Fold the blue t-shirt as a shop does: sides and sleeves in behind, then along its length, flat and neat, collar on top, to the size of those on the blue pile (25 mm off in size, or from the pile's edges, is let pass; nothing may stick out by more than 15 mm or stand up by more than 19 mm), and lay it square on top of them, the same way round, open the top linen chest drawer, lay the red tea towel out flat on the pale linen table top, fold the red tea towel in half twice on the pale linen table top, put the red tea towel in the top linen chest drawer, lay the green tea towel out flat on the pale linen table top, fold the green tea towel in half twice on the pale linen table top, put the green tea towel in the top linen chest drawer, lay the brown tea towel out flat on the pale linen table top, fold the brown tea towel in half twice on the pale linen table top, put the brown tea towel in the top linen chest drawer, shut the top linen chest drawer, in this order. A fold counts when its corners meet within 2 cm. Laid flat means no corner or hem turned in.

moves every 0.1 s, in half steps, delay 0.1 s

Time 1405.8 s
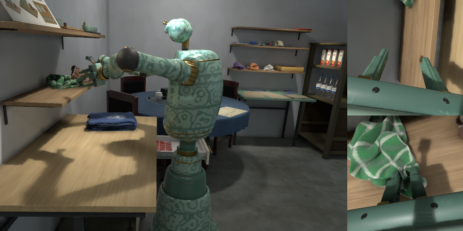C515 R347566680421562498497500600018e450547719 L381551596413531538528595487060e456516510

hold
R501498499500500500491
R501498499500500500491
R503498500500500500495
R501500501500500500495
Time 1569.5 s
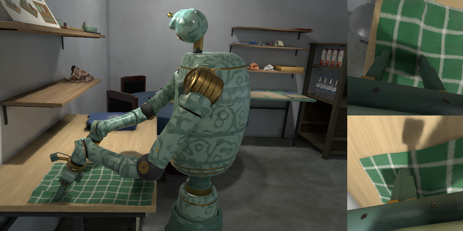C515 R392648542453588499588547502000e469588592 L395647478453588499498500600055e485598447

R511498500 L514504500501500499497
R513500501 L514504500
R511500500 L514504500e508502491
R511500500 L514504500e507502490
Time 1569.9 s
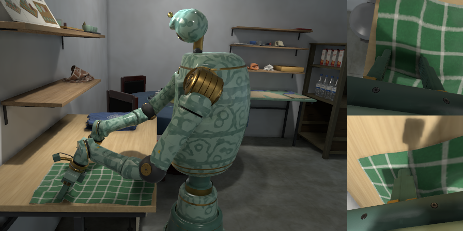C515 R394648542453588499588547502000e471588593 L397647478453588499498500600052e487599445

R513500498 L514504500
R514500500 L516504501
R513500501 L516504501500500500503
R511500500 L514504500500500500503
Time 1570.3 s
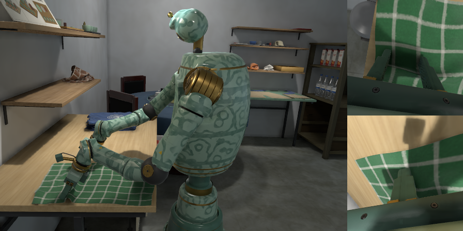C515 R397648542453588499588547502000e472589594 L400647479453588499498500600055e489600444

R511500500 L514504500
R513500501 L514504500501498499497
R513498501 L514504500
R511500500 L514504500
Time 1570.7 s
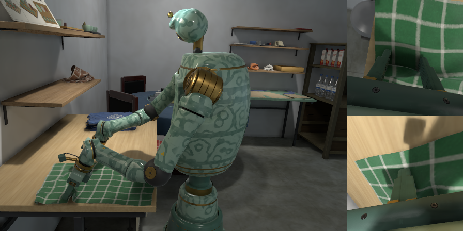C515 R399648542453588499588547502000e474590595 L402647478452588499498500600052e491601444

R511500500 L514506500
R511500500 L514506500
R511500500 L516504501
R508500500 L510504501500500497503
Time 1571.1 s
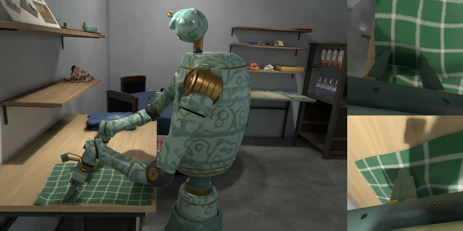C515 R401648542453588499588547502000e475591596 L405647479452588499498500600052e493602443

L504504501501500499503
hold
L503504500501500499497
hold
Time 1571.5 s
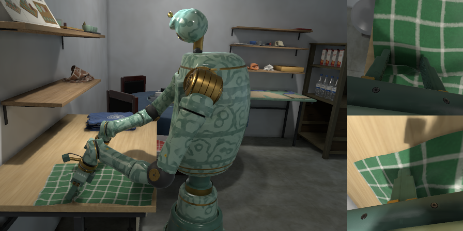C515 R402648542453588499588547502000e475591597 L405647479453588499498500600053e493602443

hold
hold
R497492500 L500498500
R497484500 L497490500
R496480502 L492482500500500500503
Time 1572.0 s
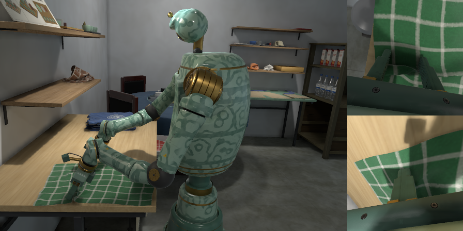C515 R401647542453588499588547502000e475591597 L405647478453588499498500600052e493602443

R494476500 L490474502500500500503
R487470499500500497500 L484468502500500497500
R482464499500500494500 L479462499500500494500
R473460499500500494500 L470458499501500493500
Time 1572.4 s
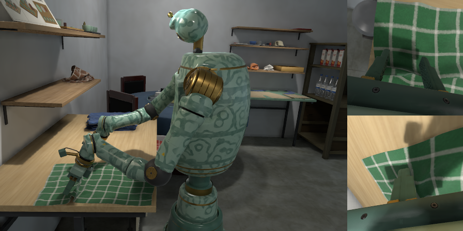C515 R399641542455589499589545502000e472589596 L402641478455589499498500600055e489600445

R467454499500500494500 L465452500501500493500
R467452499500500494500 L463454501500500494500
R469454498501500493500 L465456500500500494500
R473460499501500493500 L467464499500500492500
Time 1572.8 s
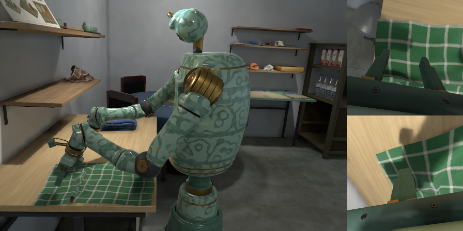C515 R392631542459591499591541502000e466584593 L394631478459591499498500600055e480596449

R476462499500500494500 L467468499500500489500
R480466498498500496500 L472474501500500489500
R480464498498500496500 L472476501500500489500
R483466498501500496500 L472478501500500489500
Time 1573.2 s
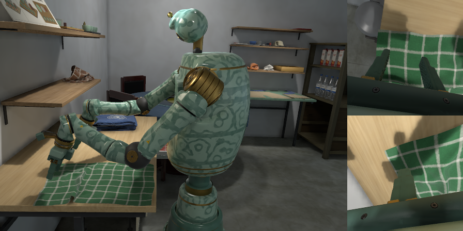C515 R387624542462593499593538502000e461579591 L387626478467594499498500600055e471589453

R484468496501500496500 L473480499500500489500
R486470495501500496500 L473482499500500489500
R489472495500500494500 L474486498501500490500
R494482497 L486492500501500493500
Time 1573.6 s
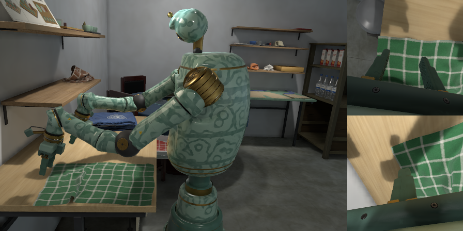C515 R384617541466594499594534502000e457575587 L381622478475597499498500600055e463579457

L496496499
hold
hold
R479518499500500506500 L496516496502496507500
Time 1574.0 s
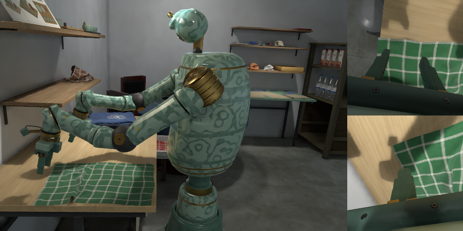C515 R384616541466594499594534502000e457575587 L380622478476597499498500600055e462578457

R458536498500500511500 L493532490502494513500
R452542496499500516500 L493540487503492514500
R457540495500500517500 L491536489503490514500
R462542500500500517500 L493536490502490516500
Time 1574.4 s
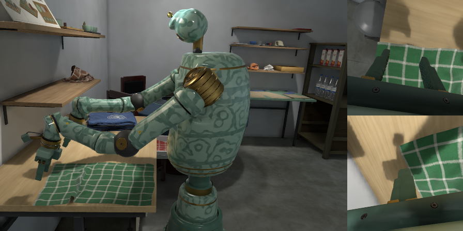C515 R374625540458591499591542502000e456575583 L379629476468595499492498600055e465582454

R466540498499500516500 L493534493502492516500
R472542498499500516500 L493536496505492515500
R476542496499498516500 L494534497503492514500
R482546499499500513500 L497534497503494511500
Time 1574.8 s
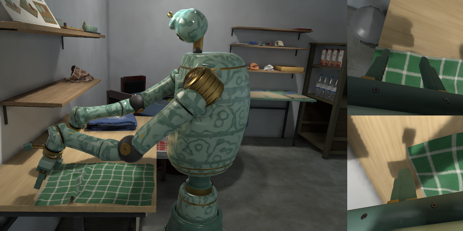C515 R368634540449586499586551502000e457575579 L377637475458591499486495599055e469586453

R486546500500500508500 L497534500502498507500
R491544497500500506500 L497532500500500506500
R493538499500500506500 L497528500499500504500
R496530499 L500522500500500503500
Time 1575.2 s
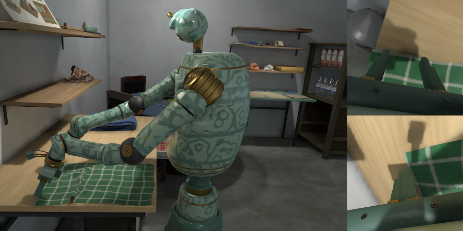C515 R366643540445583499583555502000e457576573 L376644475454589499485494599055e469587453

R499522499 L500516500
R501518499 L501514499
R503516500 L500510500
R501510499 L501508501
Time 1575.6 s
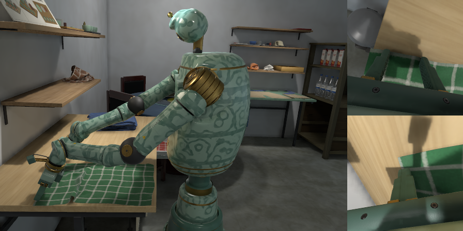C515 R365648540444583499583556502000e457575569 L376647475453588499485493599055e469587453

R500506500 L501508501
R500506500 L501508501500500500500
hold
hold
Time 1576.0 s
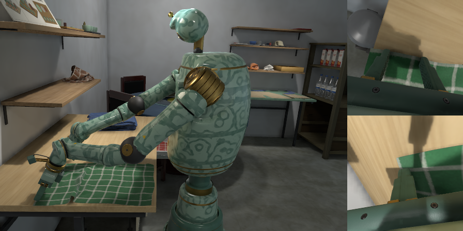C515 R365648540444583499583556502000e457575568 L376647475453588498486494599055e469587453

R500506503 L497508503501502501500
L492508503500502503500
R499506504 L489506503500502503500
R499506507 L489506503500502503500
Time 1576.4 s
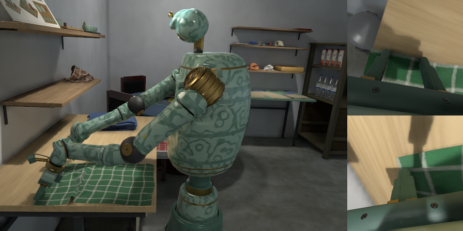C515 R365648540444583499583556502000e457575568 L375647475451587498487495599055e469586454

R499506507 L489506503502504504500
R499506507 L489506503500504506500
R499506507 L489506503499502504500
L487506505499502504500
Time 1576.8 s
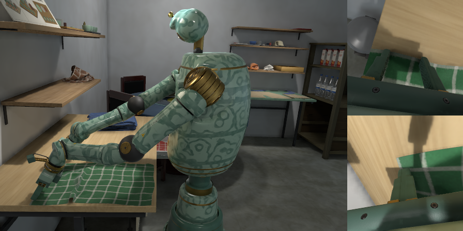C515 R365648541444583499583556502000e457575568 L372647476448585498489496599055e468585455

R499506507 L487506505
R499506507 L490506504500504503497
R500506508 L490506504500504506500
L489506503500504506500
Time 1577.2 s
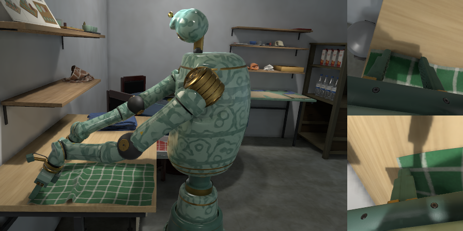C515 R364648541444583499583556502000e457575568 L370647476445583498491497600052e466584456

R499506507 L489506503499502504500
R499506507 L487504505499502504500
R500506508 L487504505500502503500
R500506508 L489504503500504503500
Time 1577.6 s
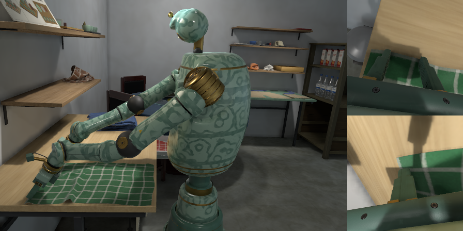C515 R364648542444583499583556502000e456575569 L367647477442582498493498600052e465582457

R500506508 L490504504499504504500
R499506507 L490504504499504504500
R500504508 L490504504500502506500
R500504508 L489504503500502506500
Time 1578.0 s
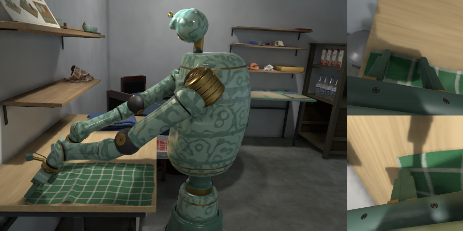C515 R364648543444583499583556502000e456574569 L365647478439579498495499600052e464581459

R500504508 L489504503499502504500
R499504507 L489502503499504504500
R499504507 L489502503
R500504506 L490502504500502503500
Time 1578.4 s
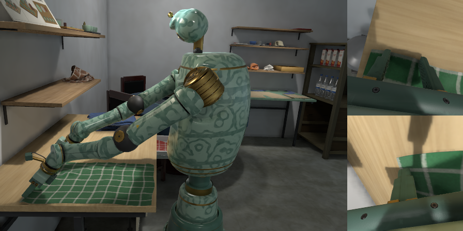C515 R364648544444583499583556502000e456574569 L363647478437577498497500600052e462578461

R500504506
hold
L500502500500500500500
hold
hold
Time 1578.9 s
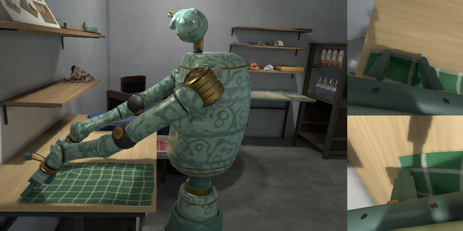C515 R363648544444583499583556502000e456574569 L362647479436577498498500600052e461577462

R502496504 L500496500
R502488504500500497500 L501488499
R501476501 L503480500500500497500
R504468498500500497510 L504474501498502496503
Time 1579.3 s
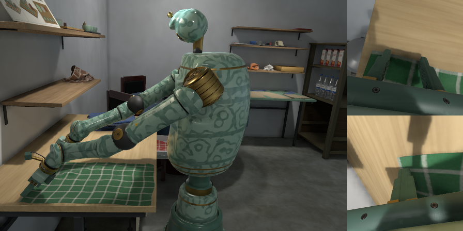C515 R363646545445583499583555502000e456575572 L362646479436577498498500600052e462579460

R510464501500500494508 L507466501496508493500
R513458501501500490503 L516460498491516489500e502508469
R518452501500500489500 L523452497488520486500
R524446501500500489506 L528446496487520485500
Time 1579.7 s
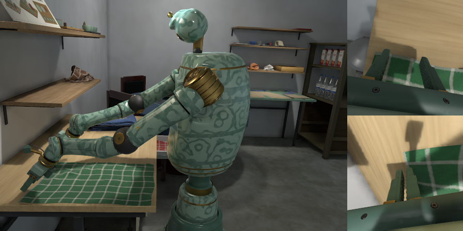C515 R365638544449586499586551502013e456575578 L364638479441581499505505600055e463580454

R530446501500500489500e500494535 L532444495487520485500
R531450502500500489508 L534450496487520485504
R530456501500500489500 L534458496487524488500
R530462501500500489508 L532462498487530488507
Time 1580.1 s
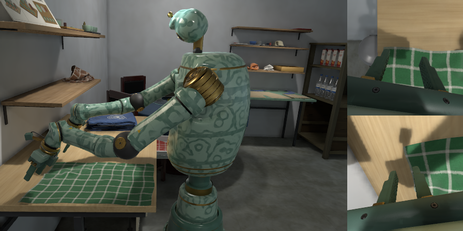C515 R371627545456590499590544502028e456574585 L371627478450586500521513597059e465582449

R530464501501500490500 L532462498488532489500
R531464499501500490508 L532462498488534489504
R533466501500500489500 L535466498488534489500
R533466501500500489507 L535466498490532488503
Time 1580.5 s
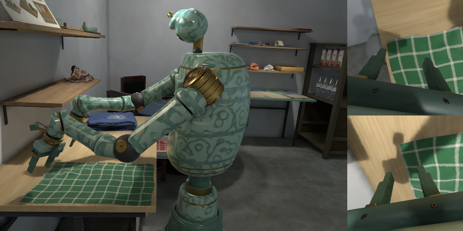C515 R377620545462592499592538502044e457574588 L378620477457590503544518588068e466582445

R535468500500500489500 L537466499490532488500
R537468499501500490508 L538466498488532489504
R538470500501500490500 L541468498488532489500
R540470499500500489508 L541470498488534489504
